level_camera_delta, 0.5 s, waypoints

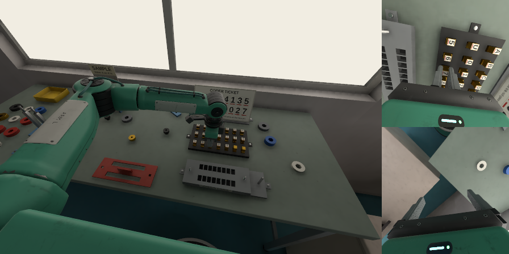R 601 339 197, 0 100 -1, -70 1 71, 110. L 84 526 414, 1 100 0, 18 0 98, 15. Base. Camera 570, 0 72 69, 100 0 0

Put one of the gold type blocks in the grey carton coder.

R500500499 L517458454500500500494 B500500500
